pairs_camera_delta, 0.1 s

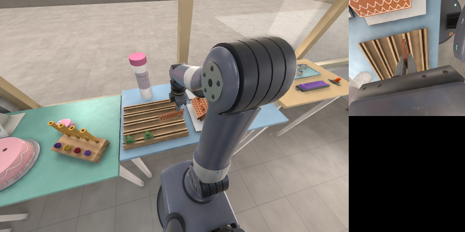R 20 -46 660, 0 60 80, 33 76 -56, 8. Base. Head -14 53. Camera 668, 0 -60 -80

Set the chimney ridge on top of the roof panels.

position x=+21 y=-38 z=-28 rotation rx=+0.0 ry=-5.4 rz=-7.2 grip=-3 | base forward=+0 left=+0 turn_left=+0.0
